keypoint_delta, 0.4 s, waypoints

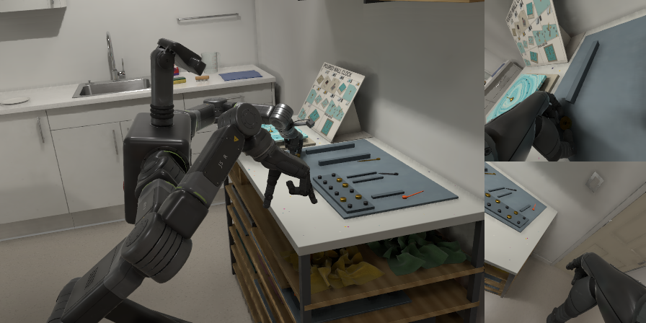R 77 459 939, 0 100 1, 100 0 9, 65, tips 15 -9 124, 15 99 126, 7 44 74, -10 40 66, -21 39 60. L 166 642 1686, 1 100 0, -41 1 -91, 17, tips 17 -25 106, 17 -70 107, 6 -43 75, -10 -40 66, -21 -39 60. Base. Camera 645, -3 36 93, 100 7 0

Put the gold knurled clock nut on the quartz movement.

R500500500505500501496500500t500500500i500504499m500500499r500500499l500500500 L500502500503499506497499493t500495500i500505500m500500500r500500500l500500500 B500500500
